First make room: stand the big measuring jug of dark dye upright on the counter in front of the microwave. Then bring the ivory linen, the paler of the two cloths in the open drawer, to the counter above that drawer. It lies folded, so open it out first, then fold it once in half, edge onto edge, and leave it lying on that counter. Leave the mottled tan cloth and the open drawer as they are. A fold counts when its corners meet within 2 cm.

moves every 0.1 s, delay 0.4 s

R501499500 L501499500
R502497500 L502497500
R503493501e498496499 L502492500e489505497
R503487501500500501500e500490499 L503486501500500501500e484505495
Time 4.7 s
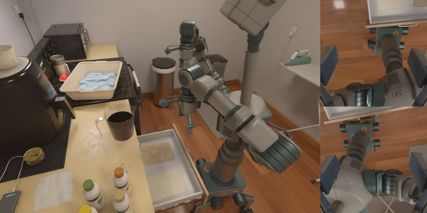C538 R533605457500600500485500599096e559589522 L527620377500600500485500599096e582594325

R503482500e502484499 L503482501e485500497
R503478500e502481498 L503479500e487495499
R502474500e502479497 L502475500e488491502
R501472500e503477495 L501472500e491487505
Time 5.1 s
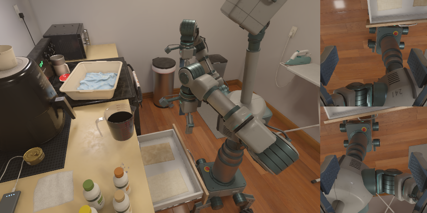C538 R533602458499600500485500599096e559587522 L527617377500600500485500599096e579595323

R501475500e502478496 L501474500e496483505
R502478501e500480498 L501479500e500481503
R501478501e501479498 L501478501e501479503
R501477500e501479497 L501477501e501479504
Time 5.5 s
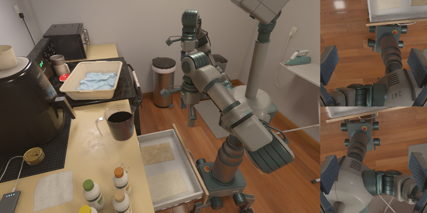C538 R534591457499600500485500599096e562577521 L528606377500600500485500599096e575591324

R501478500e501480497 L501477500e501480504
R501479500e500481498 L501479500e500481503
R500478500e500480498 L500479500e500480503
R500478500e500479498 L500478500e500479503
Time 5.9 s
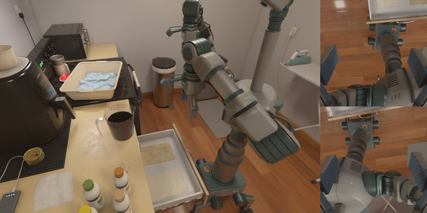C538 R534582457499600500485500599096e563568520 L528597377500600500485500599096e576581325

R501478501e500479498 L501477500e500479503
R501478500e500480498 L501478501e500480503
R501480500e498482498 L501480501e500481502
R501479500e500481498 L501480500e500481502
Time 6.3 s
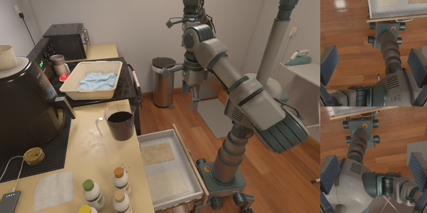C538 R534571457499600500485500599096e564558520 L528587377500600500485500599096e577572326

R501479500e500480498 L501479500e500481502
R501478500e499480498 L501478500e499480503
R501479500e498481499 L501479500e499480502
R501479500e499480498 L501479500e499480502
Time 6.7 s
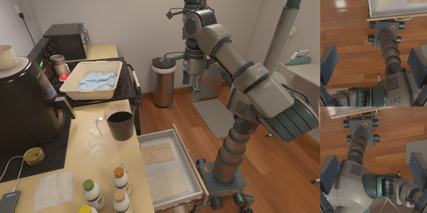C538 R534562457499600500485500599096e564549519 L527578377500600500486500599096e577563326

R500480500e499481498 L500480500e499481502
R500481501e498482499 L501481500e499482502
R501485501e498483501 L501485500e499483500
R501490500500500500500e498487502 L501490500500500500500e499487499
